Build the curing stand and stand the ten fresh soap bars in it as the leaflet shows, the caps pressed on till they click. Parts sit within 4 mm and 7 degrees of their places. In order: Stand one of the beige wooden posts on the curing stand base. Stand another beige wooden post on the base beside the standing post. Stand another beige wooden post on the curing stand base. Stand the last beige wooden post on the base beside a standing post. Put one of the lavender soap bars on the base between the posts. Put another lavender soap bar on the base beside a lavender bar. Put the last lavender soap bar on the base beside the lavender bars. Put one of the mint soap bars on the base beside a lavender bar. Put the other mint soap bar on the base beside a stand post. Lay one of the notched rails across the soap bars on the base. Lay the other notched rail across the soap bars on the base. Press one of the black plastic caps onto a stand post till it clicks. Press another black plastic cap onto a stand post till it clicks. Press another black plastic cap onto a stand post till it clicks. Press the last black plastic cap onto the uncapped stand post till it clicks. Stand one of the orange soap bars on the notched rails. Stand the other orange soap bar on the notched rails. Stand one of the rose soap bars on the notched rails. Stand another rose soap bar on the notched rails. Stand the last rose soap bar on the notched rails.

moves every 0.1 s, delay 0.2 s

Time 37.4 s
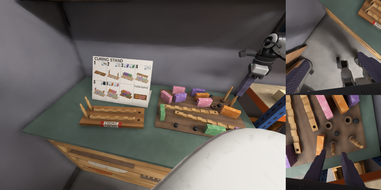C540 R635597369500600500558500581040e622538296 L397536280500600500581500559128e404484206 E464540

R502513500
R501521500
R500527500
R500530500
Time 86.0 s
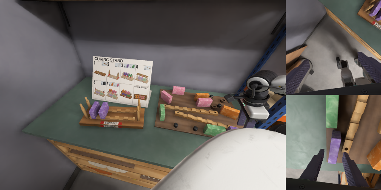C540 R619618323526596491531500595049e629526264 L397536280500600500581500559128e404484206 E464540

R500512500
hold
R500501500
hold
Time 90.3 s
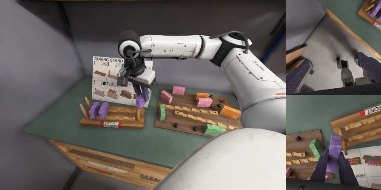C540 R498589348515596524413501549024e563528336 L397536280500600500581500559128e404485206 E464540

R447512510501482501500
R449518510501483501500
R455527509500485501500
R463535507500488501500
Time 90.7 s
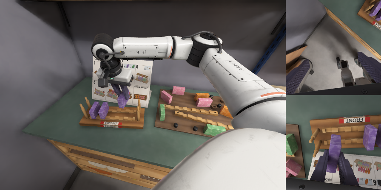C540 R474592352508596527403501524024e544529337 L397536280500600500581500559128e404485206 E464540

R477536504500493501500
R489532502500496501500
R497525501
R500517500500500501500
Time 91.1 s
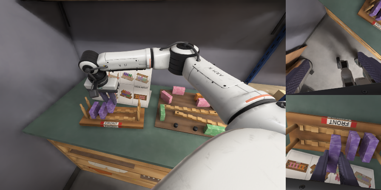C540 R458605355503596528400501507024e532536335 L397537280500600500581500559128e404485206 E464540

R500508500
hold
R500500500
hold
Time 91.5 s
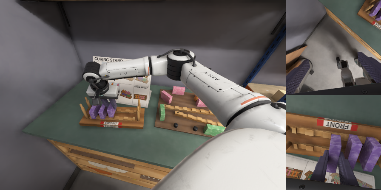C540 R457613356502596528400500505024e531540335 L397536280500600500581500559128e404485206 E464540

R500501500
R500504499
R500508499
R500509499
R501508500
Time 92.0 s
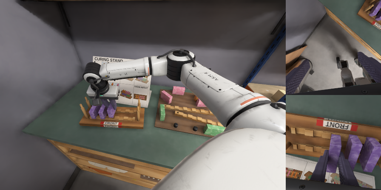C540 R457614356502596528400500506024e531540335 L397536280500600500581500559128e404485206 E464540

R501507500
R500505500
hold
R500501500
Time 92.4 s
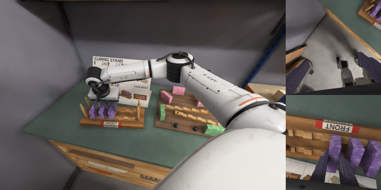C540 R458618355502596528400500505024e531542335 L397536280500600500581500559128e404485206 E464540

hold
hold
R500501500500499500515
hold
R500501500500500500500
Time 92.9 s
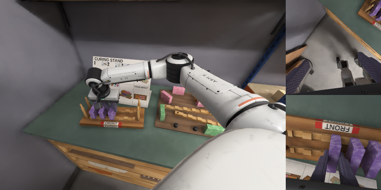C540 R457619355501596528400500505024e531543335 L397536280500600500581500559128e404485206 E464540

hold
hold
hold
R500493500
R500482500
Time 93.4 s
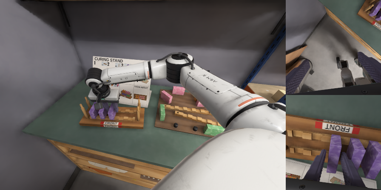C540 R458619355501596528400500505039e531543335 L397536280500600500581500559128e404485206 E464540

R502468500
R506457501
R517456501498500500510
R532464501496501500500
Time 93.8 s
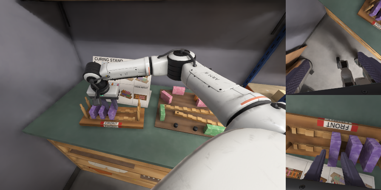C540 R458611355501596528400500505039e532539335 L397536280500600500581500559128e404485206 E464540

R544476501495501500500
R550487501494500500500
R552494502493500500500
R554499501493501499500
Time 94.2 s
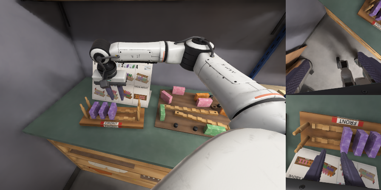C540 R471595356501597523400499505041e545532337 L397536280500600500581500559128e404485206 E464540

R554500501493501499500
R554500501494501500500
R554502501494500500500e546503487
R553505501493500500500e544503484
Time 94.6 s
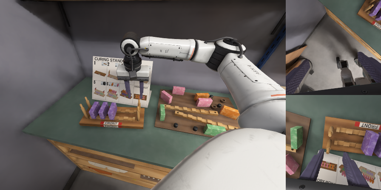C540 R494593357500599514400500506049e568533336 L397536280500600500581500559128e404485206 E464540

R550512502494501500500
R546522502495501499500
R536531500495500499500
R523536500
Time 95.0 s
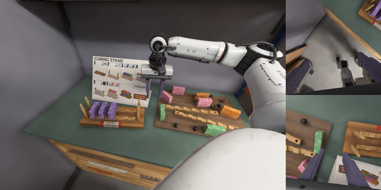C540 R517596357499600505400499507049e588535329 L397536280500600500581500559128e404485206 E464540

R513533501
R506526501
R502516500500501500500
R500507500
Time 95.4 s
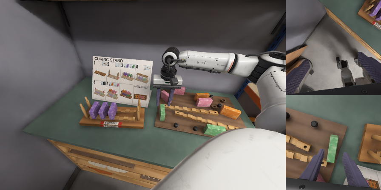C540 R529610358500600500400500506049e596540325 L397536280500600500581500559128e404485206 E464540

R500501500500500500500
hold
hold
R500505500
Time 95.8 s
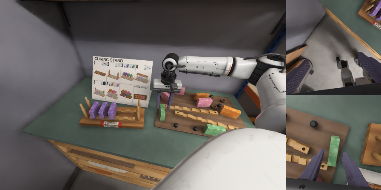C540 R529615358500600500400500507049e597541325 L397536280500600500581500559128e404485206 E464540

R500512500
R500518500
R500520500
R500516500
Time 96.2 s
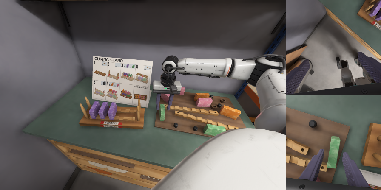C540 R529618358500600500400500507049e596541325 L397536280500600500581500559128e404485206 E464540

R500511500
R500505500
hold
hold
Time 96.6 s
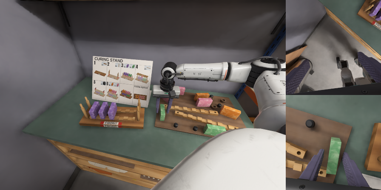C540 R529624358500600500400500507049e596543325 L397536280500600500581500559128e404485206 E464540

R500500500500500500460
R500500500500500500460
R500500500500500500460
hold
R500500500500500500460
R500500500500500500476
